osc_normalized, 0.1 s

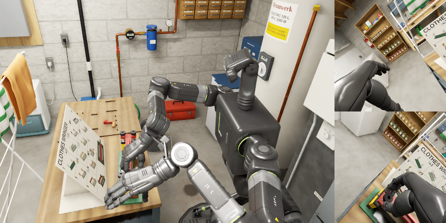R 482 122 168, -1 0 -100, 96 29 -1, 18, tips 15 29 125, 24 62 126, 6 63 125, -10 43 56, -22 42 51. L 495 333 272, 34 7 -94, -92 -18 -34, 96, tips 15 12 123, 21 -106 124, 4 -106 125, -13 -107 122, -28 -104 102. Base. Camera 443 807 881, -10 -84 -54, -99 10 3

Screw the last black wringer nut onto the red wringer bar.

[0.001, 0.000, -0.019, 0.000, 0.000, 0.000, 0.93, 0.000, 0.000, 0.000, 0.000, 0.000, 0.000, 0.000, 0.000, 0.000, 0.000, 0.000, 0.000, 0.000, 0.000, 0.000, 0.000, 0.000, 0.000, 0.000, 0.000, 0.000, -1.00, 0.000, 0.000, 0.000, 0.000, 0.000, 0.000, 0.000, 0.000, 0.000, 0.000, 0.000, 0.000, 0.000, 0.000, 0.000, 0.000, 0.000, 0.000]
